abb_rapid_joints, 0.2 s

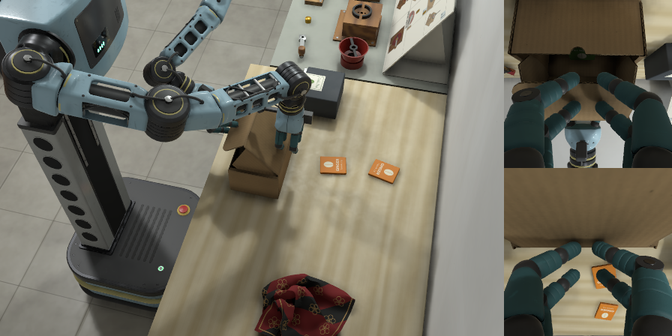R joints 73 -2 -87 46 75 -81 -42, 551 4 121, -1 0 -100, 0 100 0, 10, tips 18 -15 129, 19 12 128, -19 18 130, -19 -18 131. L joints 64 19 -111 122 4 -100 20, 396 15 149, 79 -1 -62, 1 100 0, 18, tips 19 17 132, 19 -17 132, -19 -16 131, -19 17 131. Torso joints 771. Base. Camera 745 -934 1311, -18 57 -80, 97 26 -4
T_ROB_R: MoveAbsJ [72.6,-1.7,-86.6,45.6,75.2,-81.1,-41.9], vmax, fine, tool0;
T_ROB_R: g_MoveTo 10.4;
T_ROB_R: Set_thumb [18.0,-14.6,129.5];
T_ROB_R: Set_index [18.6,12.0,128.5];
T_ROB_R: Set_middle [-18.6,17.5,130.3];
T_ROB_R: Set_ring [-18.6,-17.6,130.7];
T_ROB_L: MoveAbsJ [63.8,19.2,-111.0,122.5,4.3,-100.2,20.4], vmax, fine, tool0;
T_ROB_L: g_MoveTo 17.6;
T_ROB_L: Set_thumb [18.7,17.1,131.5];
T_ROB_L: Set_index [18.6,-16.7,131.6];
T_ROB_L: Set_middle [-18.6,-16.1,131.1];
T_ROB_L: Set_ring [-18.6,16.6,130.7];
Set_torso [770.6];
Set_base [0.0,0.0,0.0];

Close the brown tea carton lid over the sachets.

T_ROB_R: MoveAbsJ [72.4,-0.7,-86.8,47.6,74.7,-80.6,-40.8], vmax, fine, tool0;
T_ROB_R: g_MoveTo 19.3;
T_ROB_R: Set_thumb [18.2,-18.0,130.7];
T_ROB_R: Set_index [18.6,17.6,130.4];
T_ROB_R: Set_middle [-18.6,17.8,130.2];
T_ROB_R: Set_ring [-18.6,-17.0,130.8];
T_ROB_L: MoveAbsJ [63.4,18.5,-112.6,120.5,1.6,-99.8,21.2], vmax, fine, tool0;
T_ROB_L: g_MoveTo 18.6;
T_ROB_L: Set_thumb [18.7,16.9,131.6];
T_ROB_L: Set_index [18.6,-17.8,130.6];
T_ROB_L: Set_middle [-18.6,-19.1,131.1];
T_ROB_L: Set_ring [-18.6,16.5,130.8];
Set_base [-0.1,0.1,0.0];
